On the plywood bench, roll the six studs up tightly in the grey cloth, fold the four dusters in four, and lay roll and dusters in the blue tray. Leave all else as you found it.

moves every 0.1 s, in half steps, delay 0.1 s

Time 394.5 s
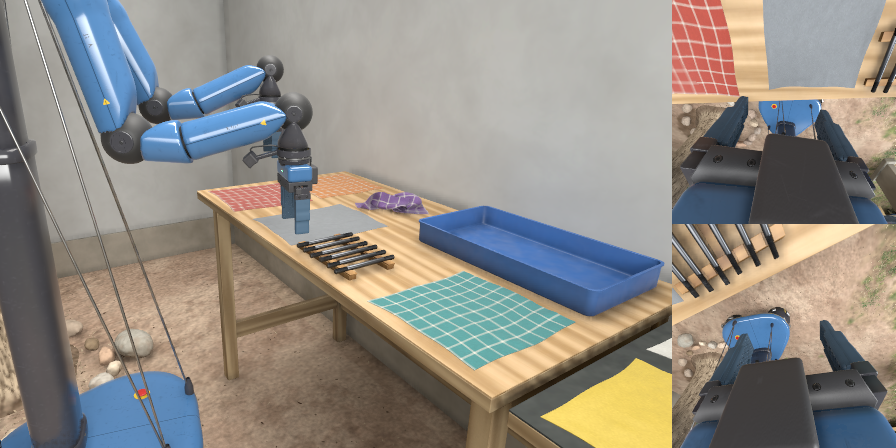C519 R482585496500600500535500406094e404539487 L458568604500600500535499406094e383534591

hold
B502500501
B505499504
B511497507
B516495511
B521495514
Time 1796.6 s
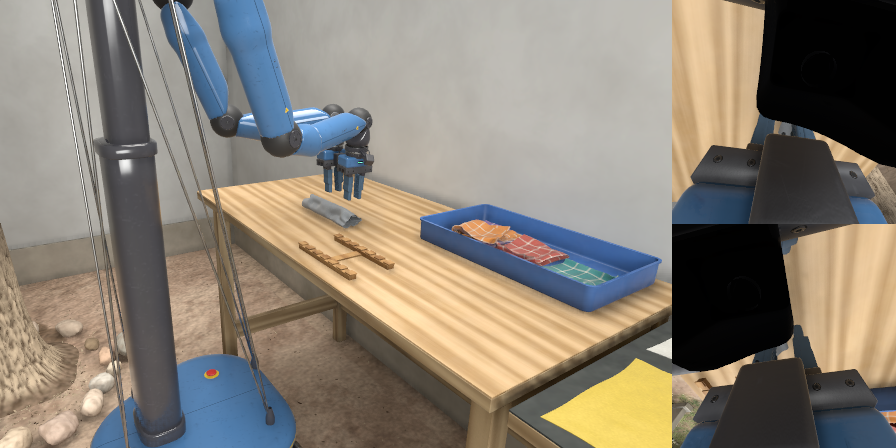C519 R517603610495600505584502555026e471547544 L503604632502600493416498445026e423547617

R505520502 L508520499
R505522502 L506522499499500498500
R505522502 L507522501
R505522502 L507522501
R505520502501500497500 L506522499502500499500
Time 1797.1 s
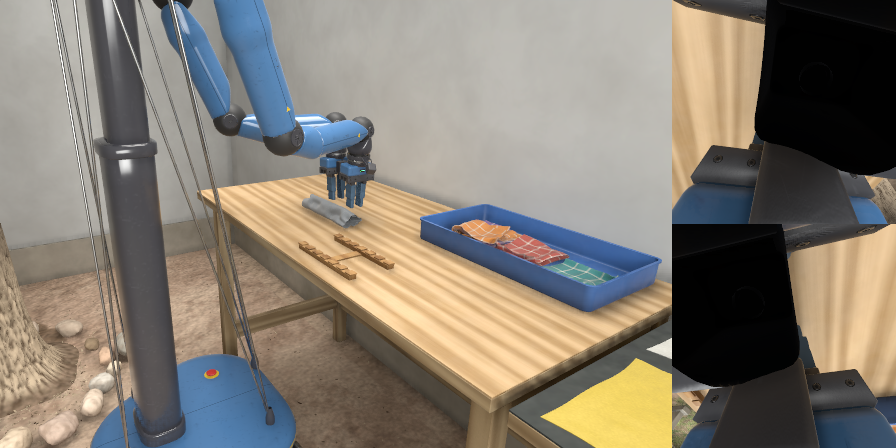C519 R518610611495600505584501554023e472546545 L505610632503600493416499446023e425546618

R503516501 L504518498
R500514500 L502514499501500497500
R500508500
hold
L500500500
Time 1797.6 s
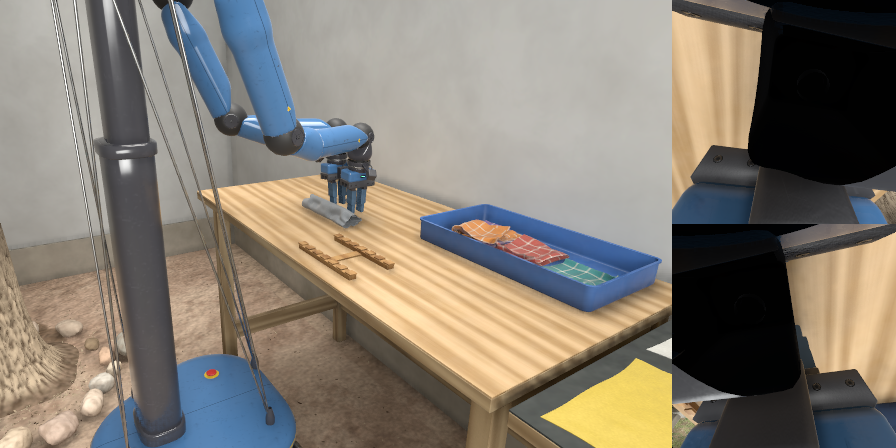C519 R519613611496600506584500554023e472546546 L506614632504600494416500446023e426546618

hold
hold
R500502500 L499502498
R498504501 L499504498
R498508501 L499508498
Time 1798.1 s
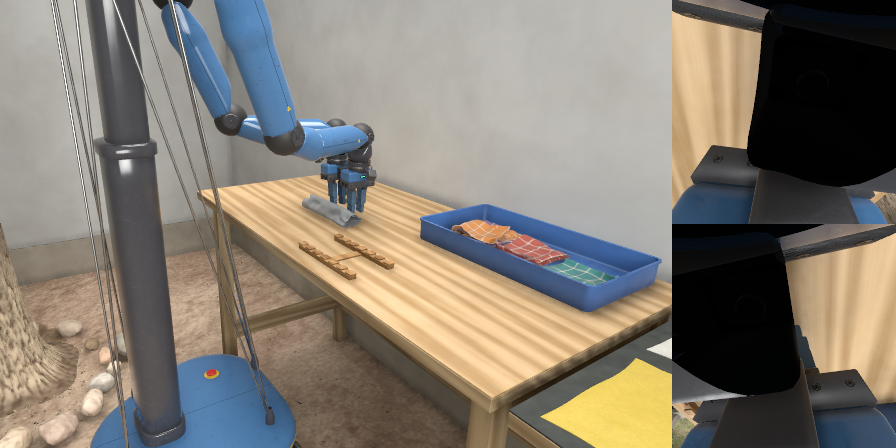C519 R519614611496600506584500554023e472546546 L506614631504600494416500446023e426546618

R497510499 L499508498
R497510499 L499510498
R496510500 L499510498
R498510501 L499510498
R498508501 L499510498
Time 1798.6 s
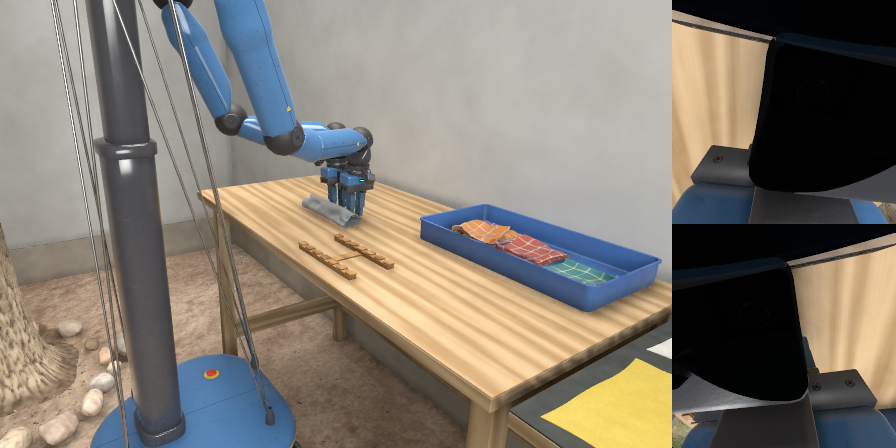C519 R518617611496600505584500554023e472546546 L506617631504600494416500446023e426545617

R500508500 L499508498
R500508500 L500506500
R500504500 L500506500
R500502500 L500504500
R499502498
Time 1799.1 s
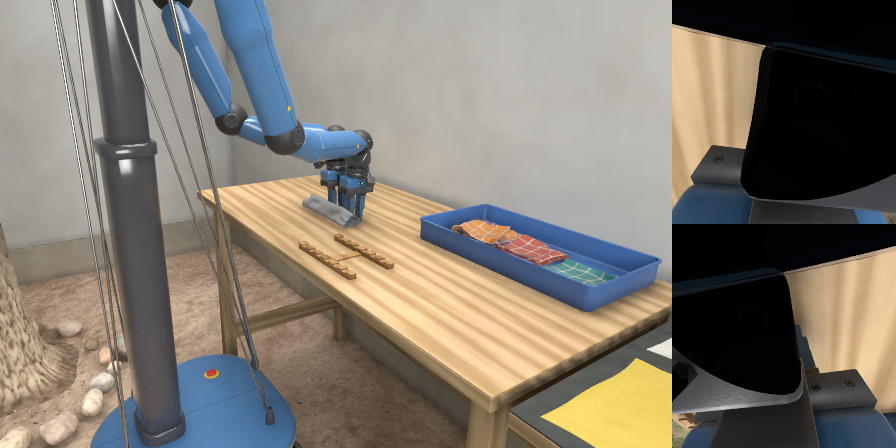C519 R518618611496600506584500554023e472546546 L506619631504600494416500446023e427545618

hold
hold
R497500499500500500497 L497502499500500500497
R497500499500500500493 L497502497
R495500498 L494502496500500500493
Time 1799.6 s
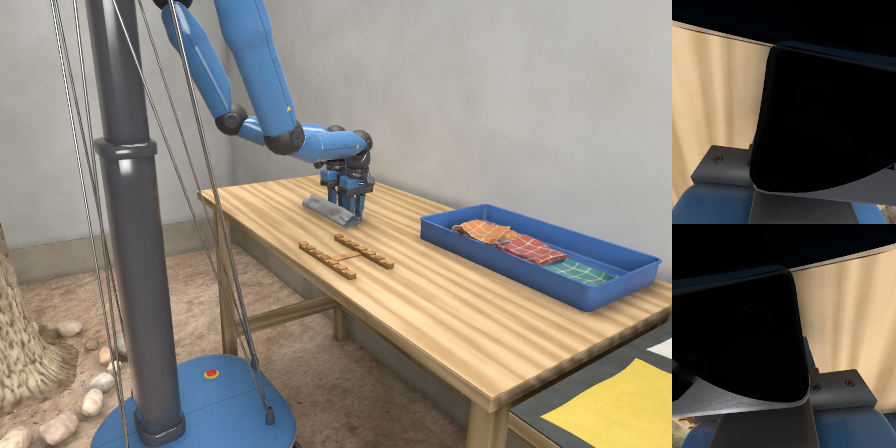C519 R518619611496600506584500554023e472546546 L506619631504600494416500446022e427545617

R495500498500500500490 L494502496500500500490
R497500497 L494502496
R497500499500500500487 L495502498500500500487
R494500496 L494502496
R494500496 L494502496
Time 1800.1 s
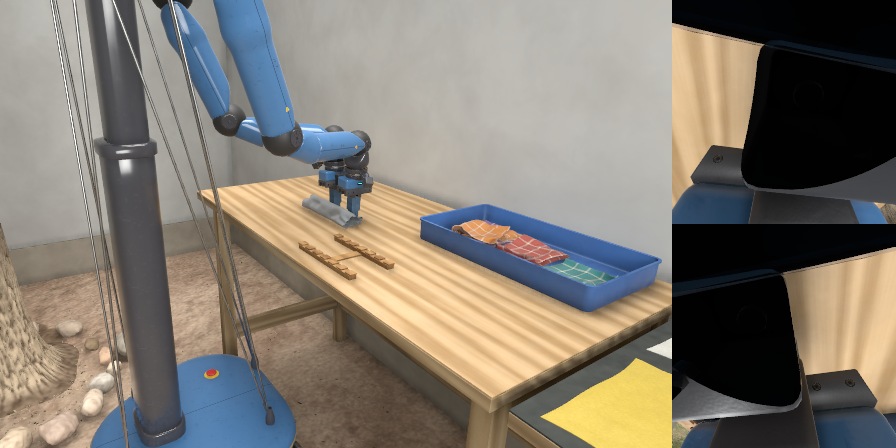C519 R517619611496600506584500554000e471546545 L504619630504600494416500445000e425546617

R497500497
hold
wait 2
R500498500 L500500500
R501494502 L500498500
R503490501 L500494500
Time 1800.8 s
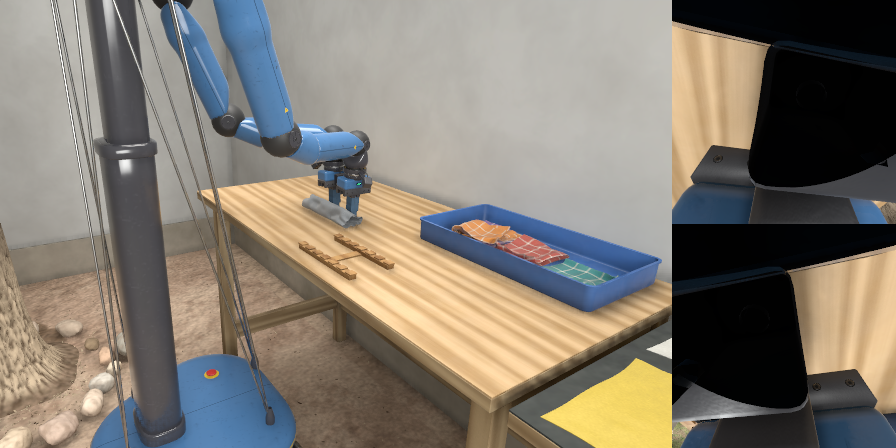C519 R516619610496600506584500554000e471547544 L504619630504600494416500446000e424546617

R503488501 L503488501
R501488502 L503486501
R501488502 L501486502
R500486500 L500486500
R499484498 L499486498
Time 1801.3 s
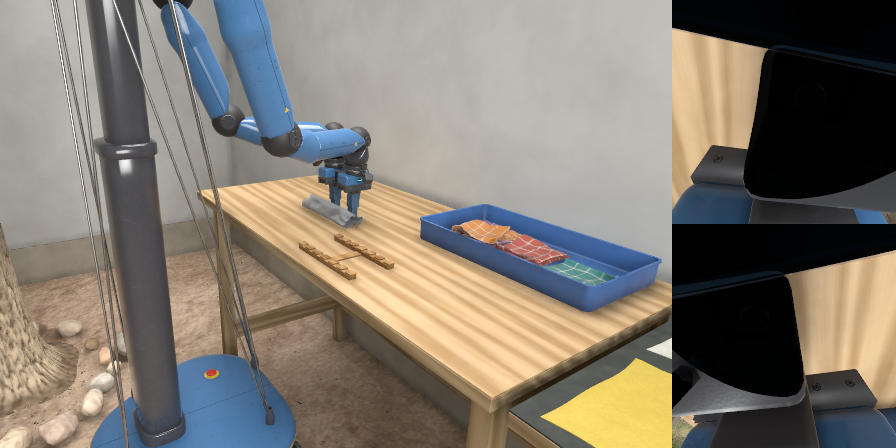C519 R517616610496600506584500554000e471546545 L504616630504600494416500446000e424546617

R497484497 L497482497
R495482498 L494480496
R494480496 L494480496
R494480496 L494480496
R494482496 L494480496
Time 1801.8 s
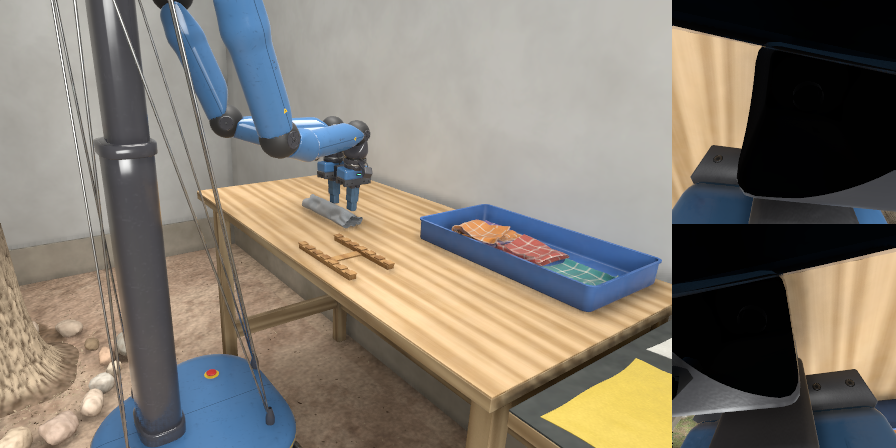C519 R516611610496600506584500554000e470547543 L503611629504600494416500446000e423547616

R494482496 L494482496
R495486498 L494484496
R497490497 L497488497
hold
R499498498
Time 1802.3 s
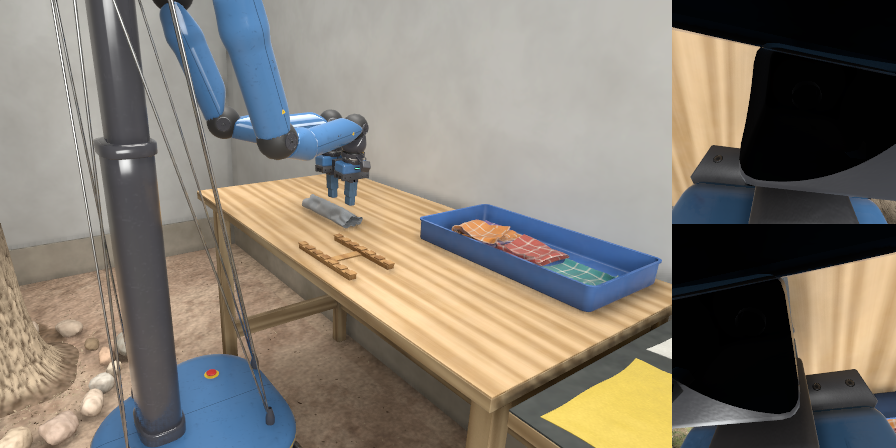C519 R515607609496600506584500554000e468548542 L502607628504600494416500446000e421547616

hold
hold
R503506503502500499510 L503504503500500500510
R507512506502500499513 L506510504502500499513
R510516507501500497500 L510516507501500497500
R512520508503500497520 L512522508501500497520
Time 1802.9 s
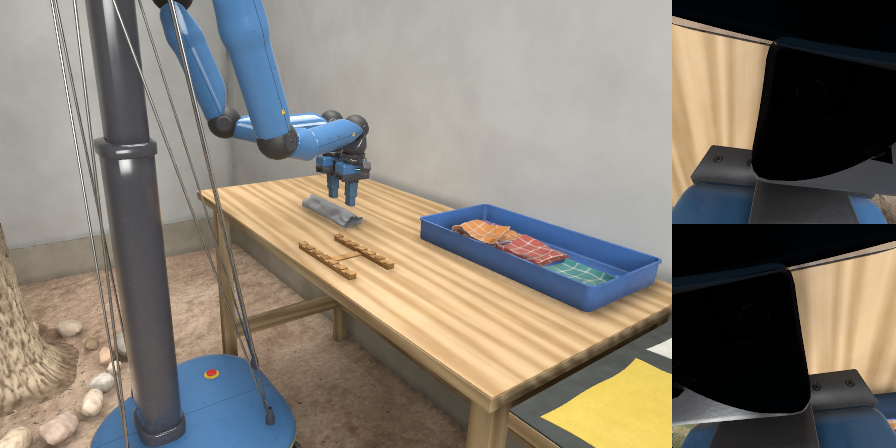C519 R515608609496600506584500554000e469547542 L503608629504600495416501446000e422547616

R512524508 L512524508501500497500
R512524508501500497503 L512524508503500497503
R510522507 L510522507
R504520505 L505520502
R503518501 L501520502
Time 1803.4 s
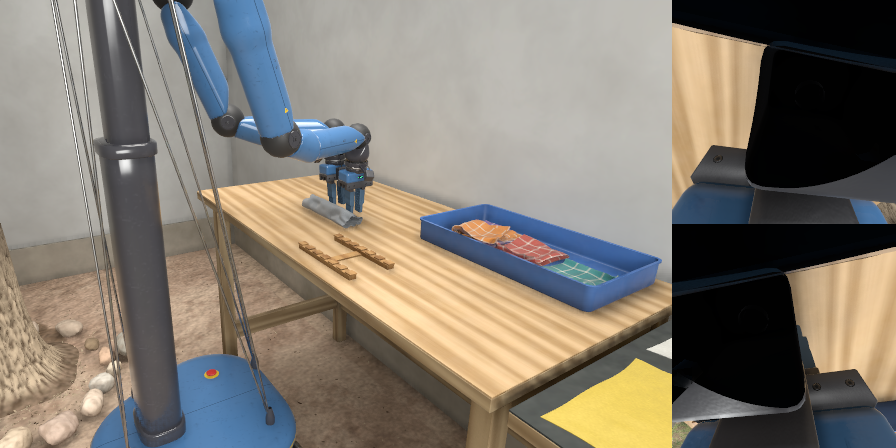C519 R518614611499600507584497555023e471547544 L506614631506600496416503446023e424546617

R500518500 L500518500
R499514498 L500514500
R500510500 L500510500
L500506500
hold
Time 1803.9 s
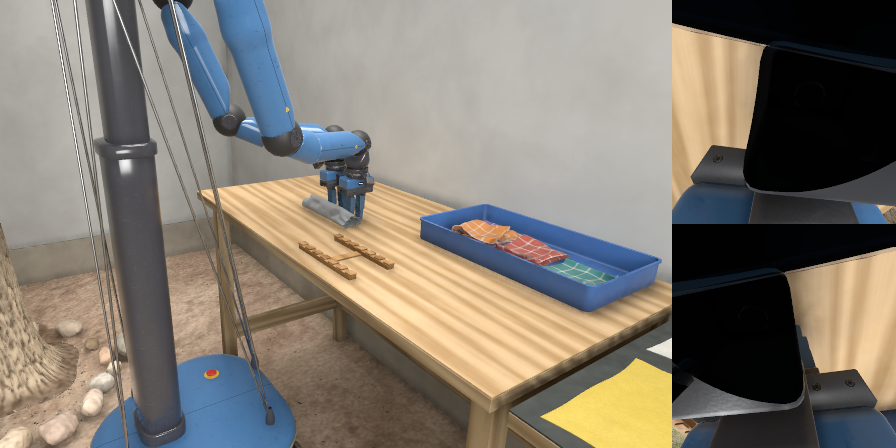C519 R519619612499600507584497555023e471546545 L506619631507600496416503446023e425546617

hold
R503502501 L503504501
R505502502 L503504503
R506502504 L506504504
R510502507 L509504505
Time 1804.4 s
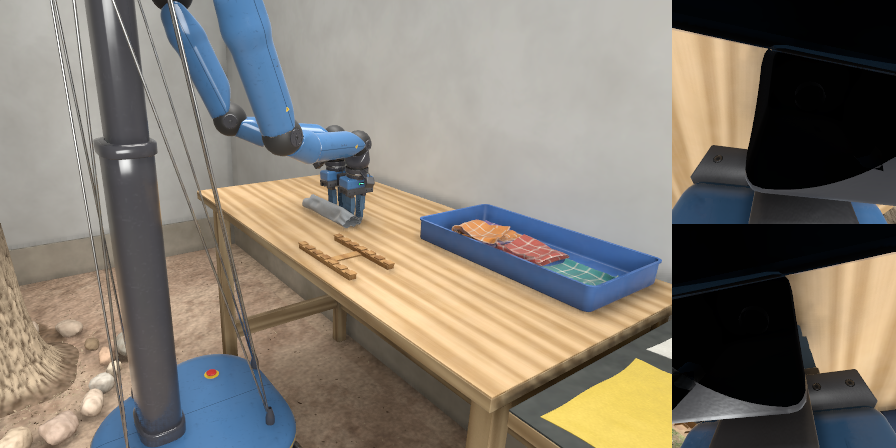C519 R519619612499600507584497555023e472546546 L506619631506600496416503446023e426546617

R510502507502500499500 L510504507
R511502506 L510504507
R511502506 L510504509
R512502508 L510504509
R512502508 L510504509
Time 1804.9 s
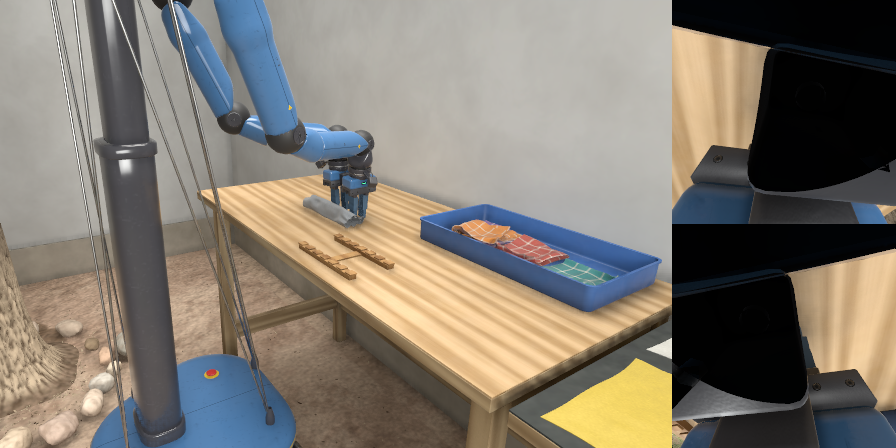C519 R521619613499600508584497555023e473545547 L509619633506600496416503446023e429544618

R512502508 L510504507
R510502507 L510504507
R509502505 L510504507
R507502506 L507504506
hold
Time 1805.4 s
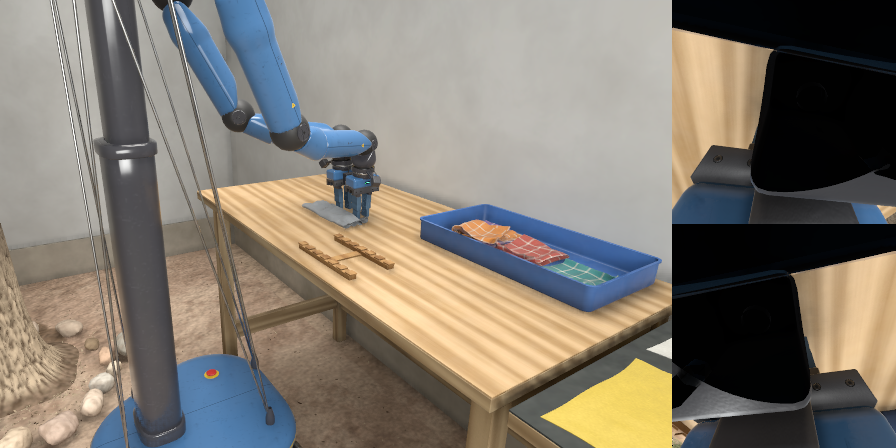C519 R524619615499600508584497555023e476543550 L511619634506600496416503446023e432543619

R503502501
hold
hold
hold
R500496500 L501496502
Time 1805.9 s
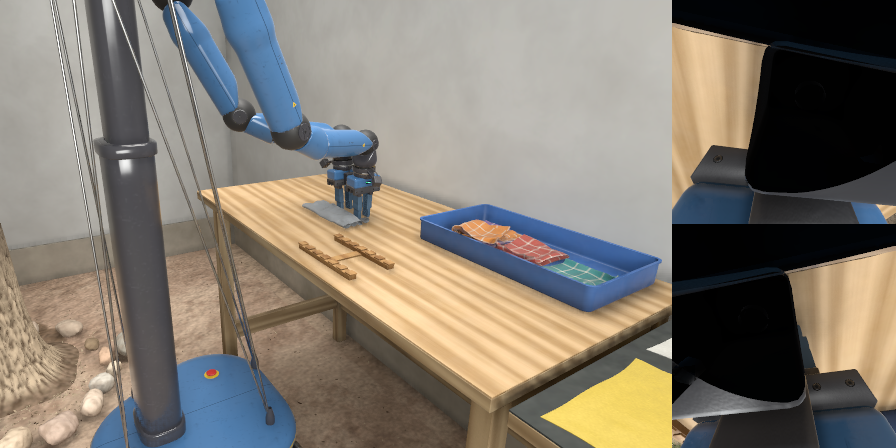C519 R524619615499600508584497554023e476543550 L512619635506600496416503446023e432543619

R501488502 L501490502
R501482502 L503482501
R500480500 L500478500
R500482500 L499482498
R500486500 L497488499
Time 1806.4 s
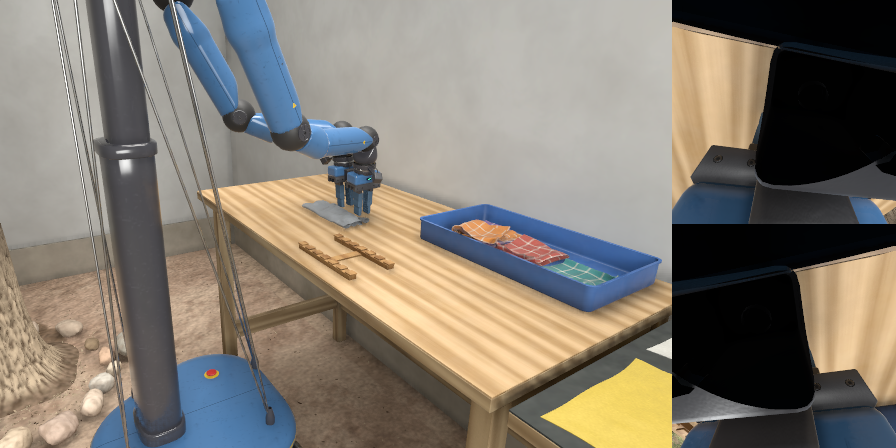C519 R525615616499600508584496555023e476544550 L512615635507600496416504446023e432543619

R499494498 L496492502
R498498496498500501503 L493498505501500502503
R497500493496500500500 L488500507
R496500491496500500505 L482500510502500504505
R494500487496500500500 L478500510502500504500
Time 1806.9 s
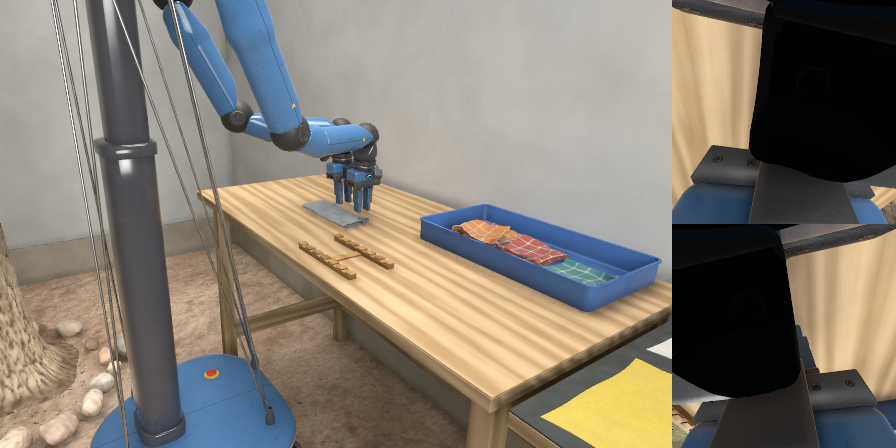C519 R524614615499600507584497554026e475544549 L510614636506600497416503446023e430544619

R495500485496500500500 L478500510502500504500
R494500485496500500500 L479500511502500504500
R494500487496500500500 L481500511502500504500
R496502491 L486500508502500504500
R498502495498500501503 L491502504501500502503
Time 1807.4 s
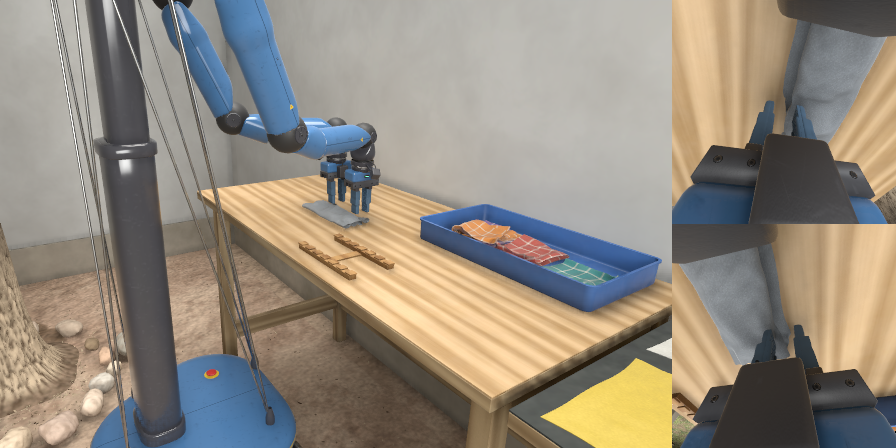C519 R523614611499600502584499555028e474545548 L505614639502600498416501446028e427545619

R499502498 L495502502501500502500
R500502500 L498504501
R500506500 L500508500
R500510500500500500503 L499510498
R500510500 L500510500
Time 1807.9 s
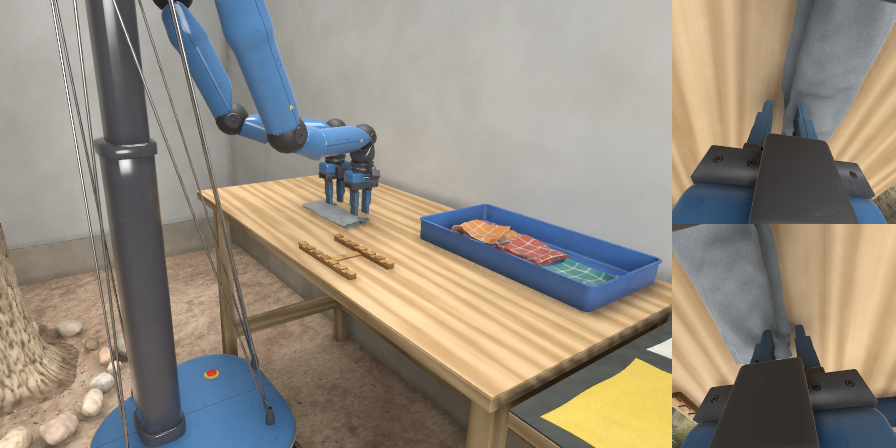C519 R523615610499600502584500555031e474545548 L503615640501600499416500446031e427545619

R500510500 L500512500
R499512498 L497514499
R499514498 L497518499
R499518498 L498520501
R499520498 L497522499
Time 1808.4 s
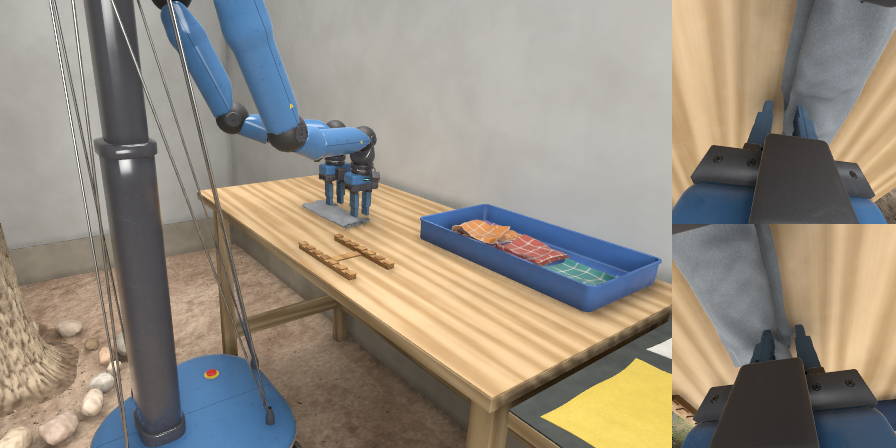C519 R523616611499600502584500555031e475544548 L504616640501600499416500446030e427545620

R499522498 L497524499
L497526499
hold
R499524498
hold
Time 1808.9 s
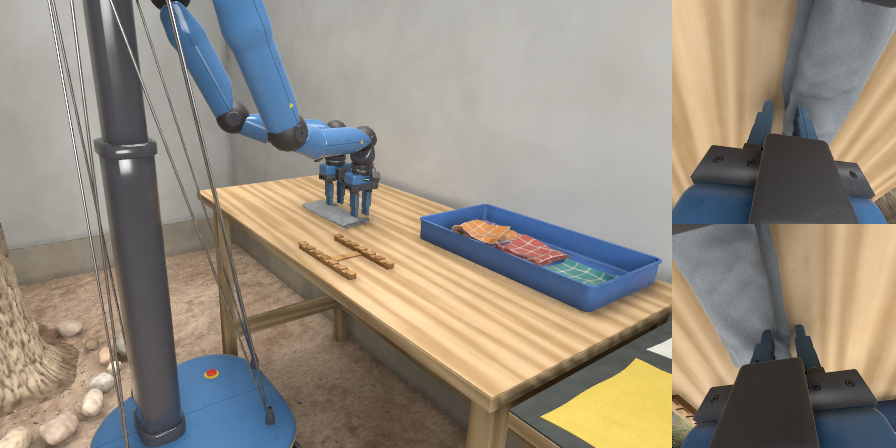C519 R523616611499600502584500555031e475544549 L504616640501600499416500446030e428544620

hold
R499524498499500498495 L497526499499500498495
hold
hold
hold
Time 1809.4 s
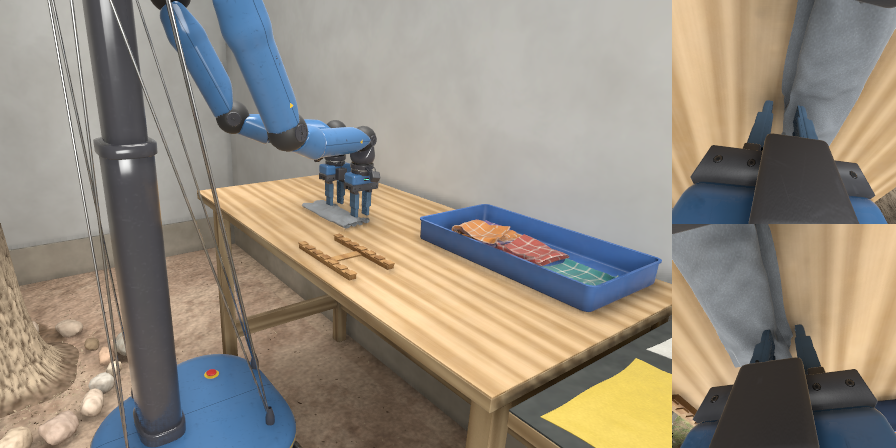C519 R523616611499600501584500555031e475544549 L504616640501600498416500446030e428544620

hold
hold
R502524499500500500495 L500526500502500499495
hold
R502522499501502497495 L501526502499500498495
